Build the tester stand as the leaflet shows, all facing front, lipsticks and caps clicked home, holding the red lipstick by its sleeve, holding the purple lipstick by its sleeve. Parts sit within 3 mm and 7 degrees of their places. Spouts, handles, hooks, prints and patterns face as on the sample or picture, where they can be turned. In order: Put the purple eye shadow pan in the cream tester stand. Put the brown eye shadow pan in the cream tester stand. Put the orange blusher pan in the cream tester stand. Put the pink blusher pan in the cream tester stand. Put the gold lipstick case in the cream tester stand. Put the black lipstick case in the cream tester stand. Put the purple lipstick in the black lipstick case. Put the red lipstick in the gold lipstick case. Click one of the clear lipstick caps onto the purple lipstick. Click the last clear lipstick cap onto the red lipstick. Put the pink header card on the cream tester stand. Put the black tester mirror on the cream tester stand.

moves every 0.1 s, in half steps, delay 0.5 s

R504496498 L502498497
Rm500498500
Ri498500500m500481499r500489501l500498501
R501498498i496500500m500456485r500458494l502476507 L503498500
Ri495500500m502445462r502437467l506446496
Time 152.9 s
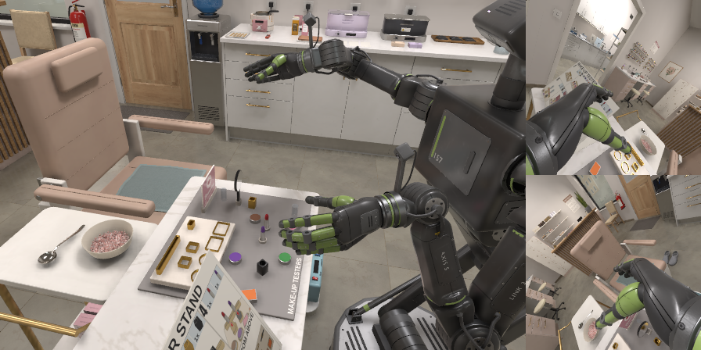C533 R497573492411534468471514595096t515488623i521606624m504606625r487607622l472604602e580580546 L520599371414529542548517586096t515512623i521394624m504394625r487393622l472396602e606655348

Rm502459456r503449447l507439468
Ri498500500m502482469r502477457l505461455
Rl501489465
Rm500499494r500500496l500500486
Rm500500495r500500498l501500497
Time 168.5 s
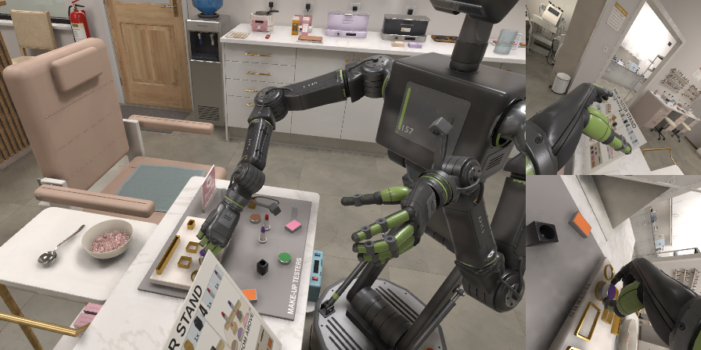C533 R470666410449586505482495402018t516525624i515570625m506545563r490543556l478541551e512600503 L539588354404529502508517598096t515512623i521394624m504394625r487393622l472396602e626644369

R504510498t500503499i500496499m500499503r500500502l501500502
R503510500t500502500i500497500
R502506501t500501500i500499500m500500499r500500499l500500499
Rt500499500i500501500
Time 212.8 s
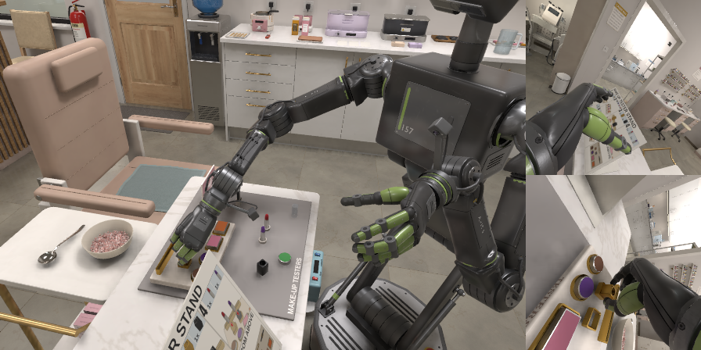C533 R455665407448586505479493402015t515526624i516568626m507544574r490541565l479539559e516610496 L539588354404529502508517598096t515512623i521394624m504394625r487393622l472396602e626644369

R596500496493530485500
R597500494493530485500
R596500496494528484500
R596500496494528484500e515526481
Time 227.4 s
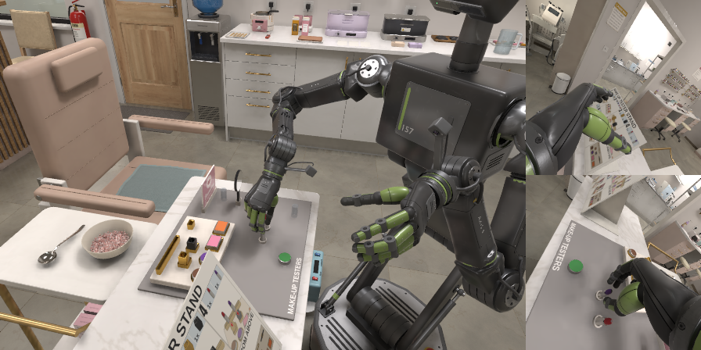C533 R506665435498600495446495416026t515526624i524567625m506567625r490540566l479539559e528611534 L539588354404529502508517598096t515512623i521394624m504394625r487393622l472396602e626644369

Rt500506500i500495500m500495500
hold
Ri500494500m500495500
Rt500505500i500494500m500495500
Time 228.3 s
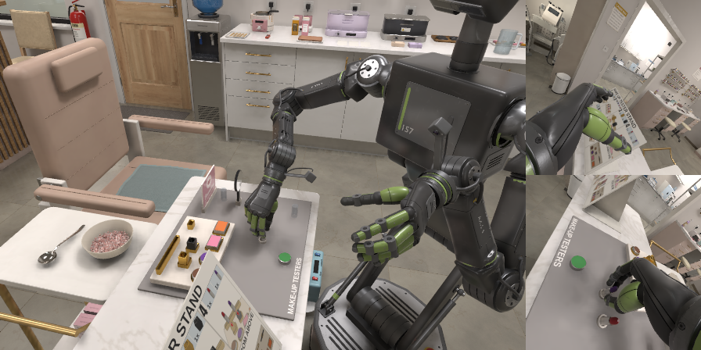C533 R506669435497600495446495416016t515532624i524562626m506562625r490540566l479539559e528612534 L539588354404529502508517598096t515512623i521394624m504394625r487393622l472396602e626644369

Rt501516495i498494497m499493497r500500497l500500498
Rt503519493i498494496m499491496
Rr500500497l501500497
Ri498492497m500490496r500500497
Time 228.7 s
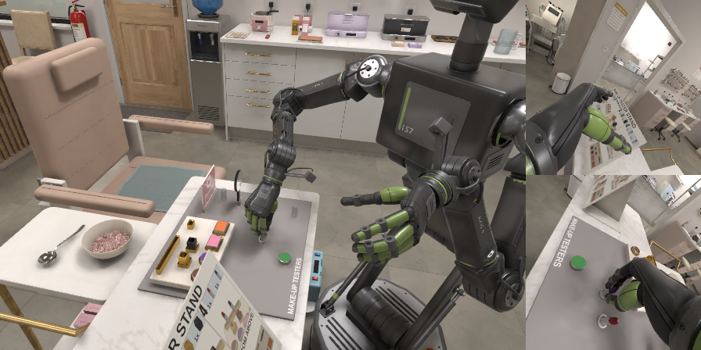C533 R506668435497600495446494416008t515534625i524556626m506558626r490540566l479539559e528612534 L539588354404529502508517598096t515512623i521394624m504394625r487393622l472396602e626644369

Rt501516494r500500497l501501498
Rr500500497l500500498
R503496500
R503484500m499489495r500501497l500500498
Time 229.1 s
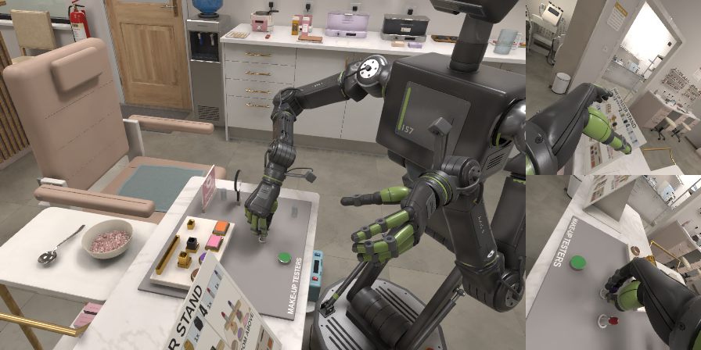C533 R506669435497600495446495416005t515537624i524554625m506558625r490540564l479539558e528612534 L539588354404529502508517598096t515512623i521394624m504394625r487393622l472396602e626644369

R497470498
R471462492r500501498l500501498
R444464483503500500500
R421468477r499501498l500501498
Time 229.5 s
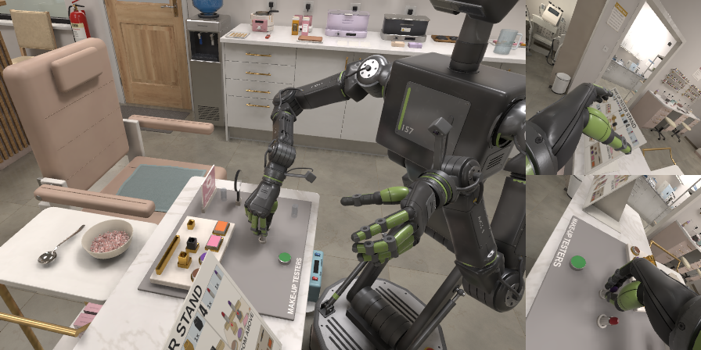C533 R506669435497600495446494416004t516537624i524554625m506558626r490540561l479540555e528612534 L539588354404529502508517598096t515512623i521394624m504394625r487393622l472396602e626644369

R409468473
R405468473501502498500
R405468473t500518493i497491496m500489494r500501499l500501499
R405466473t501520493i497489496m500488494
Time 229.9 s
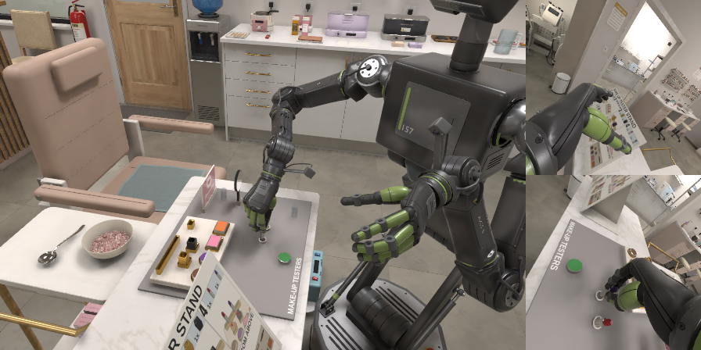C533 R504664434497600495446494416003t516537624i524554625m505557626r490541558l479540553e527610534 L539588354404529502508517598096t515512623i521394624m504394625r487393622l472396602e626644369

R406466474502500501500t501522491i497488495m500486493r500501500
R415470475m500487493
R427480479500500500500i497489495
R453498487
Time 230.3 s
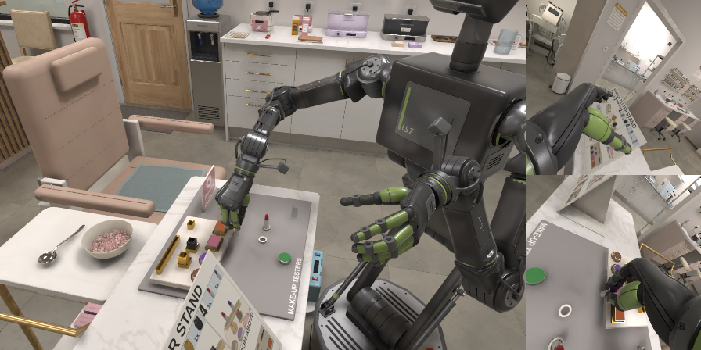C533 R485657429499600497446497416003t516537624i524554625m505557626r490542556l478541551e521608525 L539588354404530502507517598096t515512623i521394624m504394625r487393622l472396602e626644369

R482514495e497498481
R497514500t501520492i498492497m498487494
Rt501516494i498494498m499489495
Rm499489495
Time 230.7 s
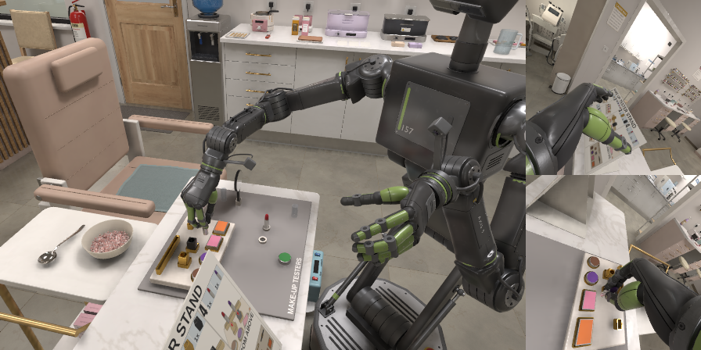C533 R465651423500600498446498416003t516537624i524553625m507557626r490543556l478542551e515605511 L539588354404529502507517598096t515512623i521394624m504394625r487393622l472396602e626644369

Ri498493497
R503498500
R503500500498500503500
R504500501495500504500
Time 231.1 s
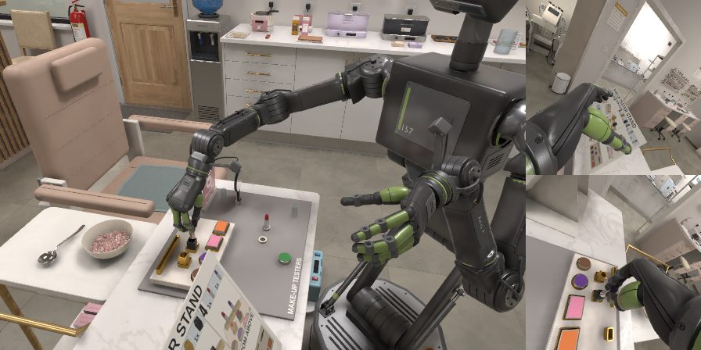C533 R458653421500600498446498416003t515537624i524553625m507558626r490543556l478542551e514604506 L539588354404529502508517598096t515512623i521394624m504394625r487393622l472396602e626644369

R504502501492500504500
R503502500491500503500
R503508500
R502510501499500502500
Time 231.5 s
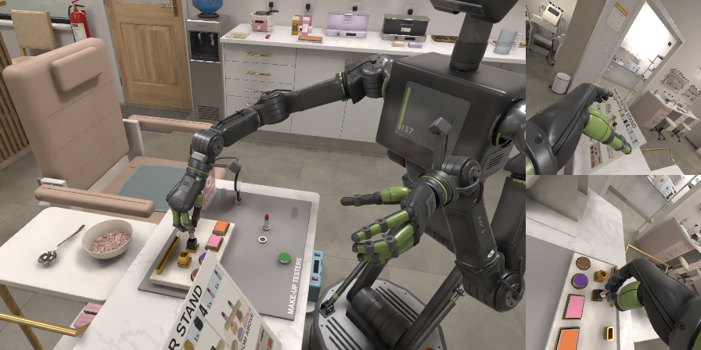C533 R458653421500600498446498416003t515537624i524553625m506558626r490543556l478542551e514604506 L539588354404529502508517598096t515512623i521394624m504394625r487393622l472396602e626644369

R503514500
R503516500
R503518500
R503516500
